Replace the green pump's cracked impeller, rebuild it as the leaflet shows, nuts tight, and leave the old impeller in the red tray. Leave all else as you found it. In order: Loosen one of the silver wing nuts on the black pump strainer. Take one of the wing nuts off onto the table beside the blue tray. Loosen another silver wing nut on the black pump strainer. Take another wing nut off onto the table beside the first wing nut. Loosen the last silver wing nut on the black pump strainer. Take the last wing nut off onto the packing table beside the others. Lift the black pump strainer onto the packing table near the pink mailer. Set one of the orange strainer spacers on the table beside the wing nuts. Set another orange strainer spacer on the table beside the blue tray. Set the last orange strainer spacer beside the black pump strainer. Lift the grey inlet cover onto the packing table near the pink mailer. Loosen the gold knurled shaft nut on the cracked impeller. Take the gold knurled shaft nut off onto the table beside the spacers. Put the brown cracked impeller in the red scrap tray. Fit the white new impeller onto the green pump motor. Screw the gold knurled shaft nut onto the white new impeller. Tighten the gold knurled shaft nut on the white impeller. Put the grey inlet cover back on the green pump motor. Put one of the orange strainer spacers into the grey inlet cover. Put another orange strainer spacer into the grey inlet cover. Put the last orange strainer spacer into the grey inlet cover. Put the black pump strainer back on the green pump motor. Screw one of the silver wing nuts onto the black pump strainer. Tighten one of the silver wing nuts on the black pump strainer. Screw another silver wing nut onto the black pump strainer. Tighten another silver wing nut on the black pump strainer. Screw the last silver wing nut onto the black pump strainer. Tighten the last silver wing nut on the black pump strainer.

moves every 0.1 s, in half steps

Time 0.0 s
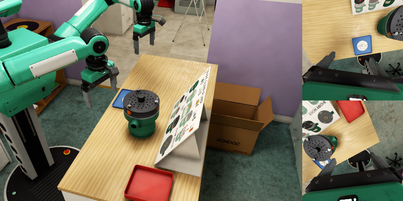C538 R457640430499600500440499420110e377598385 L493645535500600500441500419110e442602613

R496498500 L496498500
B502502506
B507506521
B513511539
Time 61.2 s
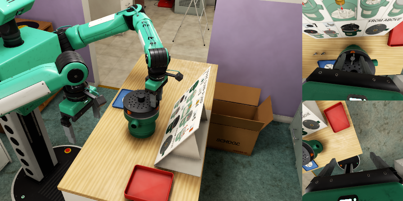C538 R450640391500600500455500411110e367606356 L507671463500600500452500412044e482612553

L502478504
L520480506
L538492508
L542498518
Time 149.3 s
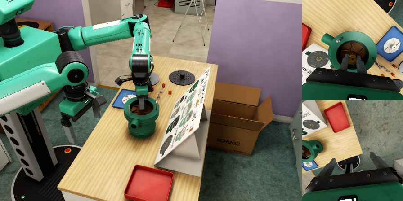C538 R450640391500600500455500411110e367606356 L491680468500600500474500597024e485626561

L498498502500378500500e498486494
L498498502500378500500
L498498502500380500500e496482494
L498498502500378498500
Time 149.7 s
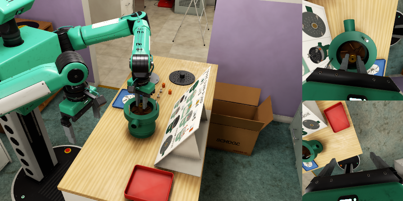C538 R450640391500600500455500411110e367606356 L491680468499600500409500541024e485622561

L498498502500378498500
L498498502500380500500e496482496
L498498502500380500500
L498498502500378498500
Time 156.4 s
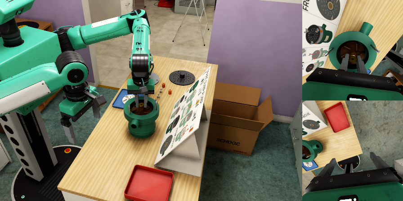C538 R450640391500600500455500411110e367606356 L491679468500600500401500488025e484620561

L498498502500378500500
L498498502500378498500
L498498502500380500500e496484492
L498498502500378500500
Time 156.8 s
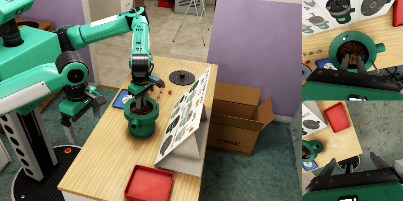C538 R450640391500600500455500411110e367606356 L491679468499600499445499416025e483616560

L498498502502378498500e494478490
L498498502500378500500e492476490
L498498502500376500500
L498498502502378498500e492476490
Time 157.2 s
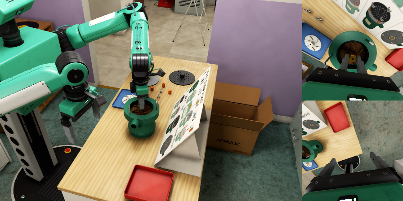C538 R450640391500600500455500411110e367606356 L491679468499600500530500404025e481611559

L498498502500378498500
L498498502500380498500e490472488
L498498502500386500511
L498498502500426500500
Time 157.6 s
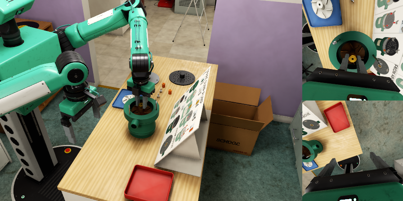C538 R450640391500600500455500411110e367606356 L491679468499600500592500460033e479605558

hold
L500498502500496498500
L500498502500508500500
L498498502500550500500
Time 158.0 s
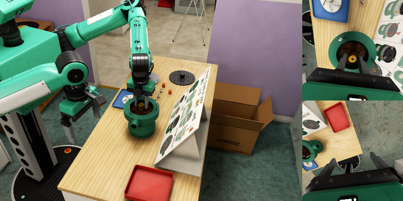C538 R450640391500600500455500411110e367606356 L491679468500600500595500470036e479605558

L498498502500594500500e510522500
L498500502500618500500
L498498502500624500500e510526500
L498500502500626500500
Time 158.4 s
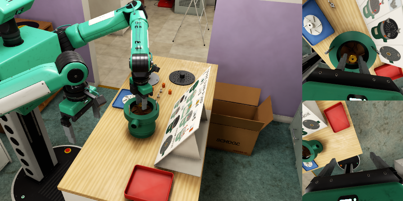C538 R450640391500600500455500411110e367606356 L491679468500600500548500412036e481610559

L498498502500624500500e508524500
L498500502500622502500
L498498500500624502500
L498500500500624500500e508524496
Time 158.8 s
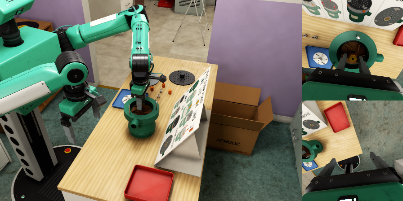C538 R450640391500600500455500411110e367606356 L491679468499600500462499408036e483615560

L498498502500622500500
L498498502500624500500e506520498
L498498502500624500500
L498498502500624500500e506520494
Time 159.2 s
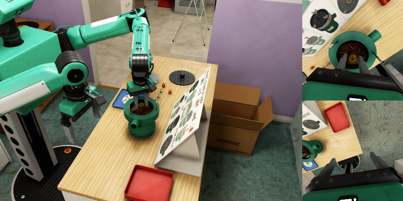C538 R450640391500600500455500411110e367606356 L491679468500600500404500472036e484619560

L498500502500624500500
L500498500500624500500e504516496
L498498500500624500500
L498498500500624500500e504516496
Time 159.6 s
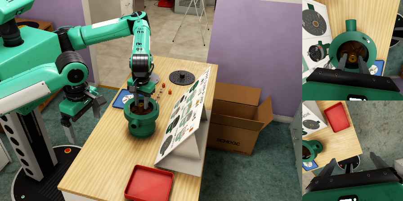C538 R450640391500600500455500411110e367606356 L491679468500600500418500557036e485623560

L498500502500616500464
L498498502500580500500
L498498502500536500500
L498498502500510500500
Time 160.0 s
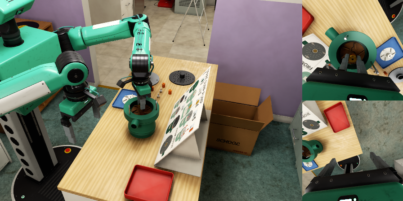C538 R450640391500600500455500411110e367606356 L491679468500600500462500593025e485625560

hold
hold
hold
hold
L498498502500454500500e498490496
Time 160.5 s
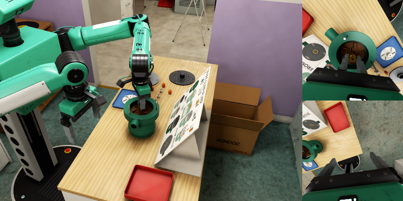C538 R450640391500600500455500411110e367606356 L491679468500600500461500592025e485625560

L498498502500410500500
L498496502500388498500
L498496502500388498500e498488494
L498496502500388498500e496480494
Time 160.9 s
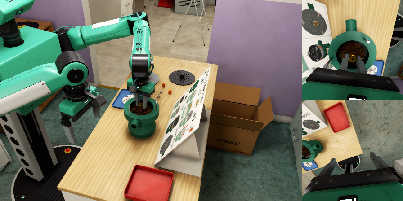C538 R450640391500600500455500411110e367606356 L491679468500600500407500537025e485623560

L498496502500388498500
L498496502500388498500e496484494
L498496502500388498500
L498496502500388498500e496482494
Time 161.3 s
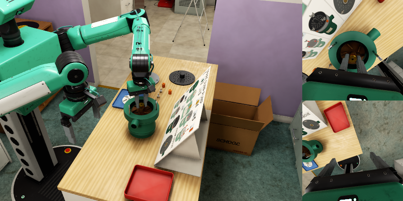C538 R450640391500600500455500411110e367606356 L491679468499600500409499459025e484619560

L498494502500388498500
L498494502500386498500e494478496
L498494502500388498500
L498494502500388498500e494478492
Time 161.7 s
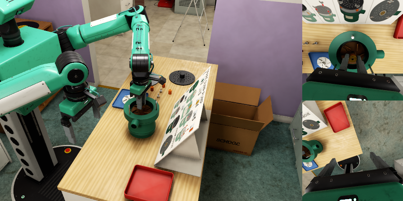C538 R450640391500600500455500411110e367606356 L491679468499600499467499405025e483615560

L498494502500388498500
L498494502502388498500e494480490
L498492502502388500500e492476490
L498492502500386500500e490474490
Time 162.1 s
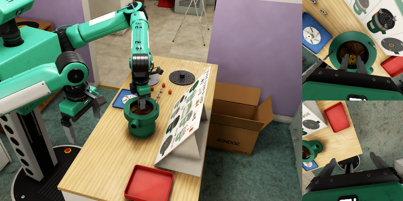C538 R450640391500600500455500411110e367606356 L491679468499600500546500411025e481611559

L498492502500386498500e492476490
L498492502500388498500e492476490
L498492502500396500500e492478490
L498498504500434500500
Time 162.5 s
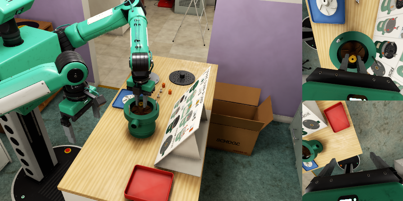C538 R450640391500600500455500411110e367606356 L491678468500600500595500467025e479605558

L500500502500474500500
hold
hold
L498482502
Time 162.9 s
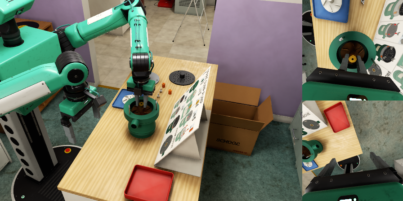C538 R450640391500600500455500411110e367606356 L491678468500600500596500472025e479605558

L498464502
L500446506500502500500
L502440512500506500500
L512448530500518500500
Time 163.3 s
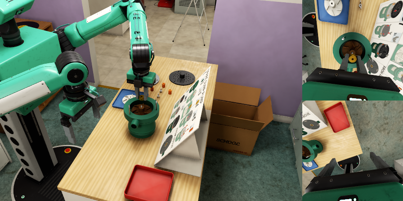C538 R450640391500600500455500410110e367606356 L492668469500600500595500468025e478602560

L522464550500530500500e494498540
L534482578500548500500e496512562
L545492598500568500500e498528580
L549502610502584500500e498542588
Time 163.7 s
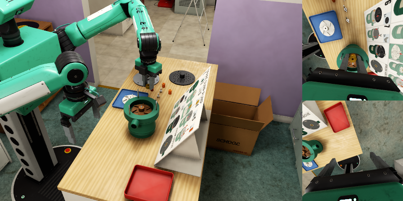C538 R450640391500600500455500411110e367606356 L500665486500600499575500434025e476604574

L551508612502594500500e494546586
L549520610502600502500e490548582
L545530602502602502500e490548570
L540542592500602500500e490548560
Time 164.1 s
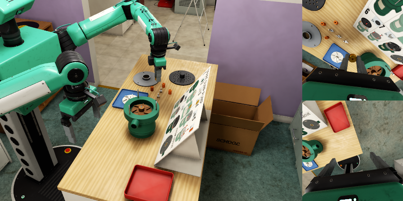C538 R450640391500600500455500411110e367606356 L510670508499600500513500401025e475613592

L538552586500602500500e488548556
L536562582500602500500e488546548
L536568580500604500500
L536572580500602500500
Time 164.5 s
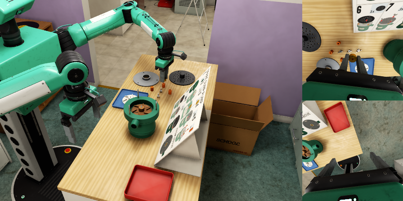C538 R450640391500600500455500411110e367606356 L519684525499600499443499418025e472623603

L536574582500602500500
L538576586500598500500e484536534
L538576586500590498500
L534578580500576498500
